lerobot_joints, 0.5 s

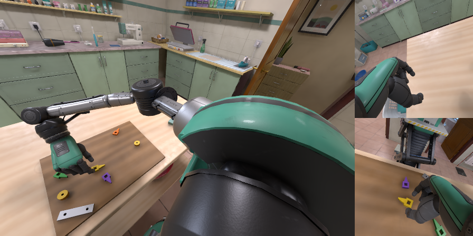R joints 88 28 -96 70 116 -102 -104, 450 -144 842, -12 -23 -97, -88 48 0, 20, tips 15 23 124, 16 71 125, 7 43 74, -10 40 66, -22 39 59. L joints 83 76 -67 106 81 -60 35, 550 303 1000, 0 -26 -97, -100 0 0, 31, tips 15 -15 124, 15 -79 125, 6 -44 74, -10 -40 66, -21 -39 60. Torso joints 233. Base. Head -61 36. Camera 103 -76 1295, 31 -71 -63, -87 -49 12
{"right_j1.pos": 88.2, "right_j2.pos": 27.9, "right_j3.pos": -96.0, "right_j4.pos": 69.6, "right_j5.pos": 116.4, "right_j6.pos": -102.0, "right_j7.pos": -103.8, "right_grip.pos": 20, "right_thumb_x.pos": 15.1, "right_thumb_y.pos": 22.7, "right_thumb_z.pos": 124.1, "right_index_x.pos": 15.6, "right_index_y.pos": 71.4, "right_index_z.pos": 124.9, "right_middle_x.pos": 6.6, "right_middle_y.pos": 43.1, "right_middle_z.pos": 73.6, "right_ring_x.pos": -9.8, "right_ring_y.pos": 40.1, "right_ring_z.pos": 65.7, "right_little_x.pos": -21.7, "right_little_y.pos": 39.2, "right_little_z.pos": 59.1, "left_j1.pos": 82.9, "left_j2.pos": 76.0, "left_j3.pos": -67.4, "left_j4.pos": 105.7, "left_j5.pos": 81.2, "left_j6.pos": -59.8, "left_j7.pos": 35.4, "left_grip.pos": 32, "left_thumb_x.pos": 14.7, "left_thumb_y.pos": -15.2, "left_thumb_z.pos": 124.1, "left_index_x.pos": 15.3, "left_index_y.pos": -78.5, "left_index_z.pos": 125.0, "left_middle_x.pos": 6.3, "left_middle_y.pos": -43.5, "left_middle_z.pos": 74.3, "left_ring_x.pos": -9.6, "left_ring_y.pos": -40.4, "left_ring_z.pos": 65.5, "left_little_x.pos": -21.2, "left_little_y.pos": -39.3, "left_little_z.pos": 59.5, "t1.pos": 233.2, "forward.pos": 0.0, "left.pos": 0.0, "turn_left.pos": 0.0, "pan.pos": -60.9, "tilt.pos": 35.7}

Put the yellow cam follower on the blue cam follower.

{"right_j1.pos": 86.2, "right_j2.pos": 27.8, "right_j3.pos": -96.2, "right_j4.pos": 69.1, "right_j5.pos": 115.0, "right_j6.pos": -100.4, "right_j7.pos": -104.7, "right_grip.pos": 20, "right_thumb_x.pos": 15.4, "right_thumb_y.pos": 22.7, "right_thumb_z.pos": 124.2, "right_index_x.pos": 15.6, "right_index_y.pos": 71.4, "right_index_z.pos": 124.9, "right_middle_x.pos": 6.6, "right_middle_y.pos": 43.1, "right_middle_z.pos": 73.3, "right_ring_x.pos": -9.9, "right_ring_y.pos": 40.3, "right_ring_z.pos": 65.4, "right_little_x.pos": -21.5, "right_little_y.pos": 39.3, "right_little_z.pos": 59.1, "left_j1.pos": 82.9, "left_j2.pos": 75.9, "left_j3.pos": -67.4, "left_j4.pos": 105.7, "left_j5.pos": 81.2, "left_j6.pos": -59.8, "left_j7.pos": 35.5, "left_grip.pos": 33, "left_thumb_x.pos": 14.7, "left_thumb_y.pos": -15.2, "left_thumb_z.pos": 124.0, "left_index_x.pos": 15.3, "left_index_y.pos": -78.6, "left_index_z.pos": 125.0, "left_middle_x.pos": 6.3, "left_middle_y.pos": -43.5, "left_middle_z.pos": 74.4, "left_ring_x.pos": -9.6, "left_ring_y.pos": -40.5, "left_ring_z.pos": 65.6, "left_little_x.pos": -21.2, "left_little_y.pos": -39.5, "left_little_z.pos": 59.3, "t1.pos": 233.2, "forward.pos": 0.0, "left.pos": -0.2, "turn_left.pos": 0.0, "pan.pos": -60.8, "tilt.pos": 35.7}
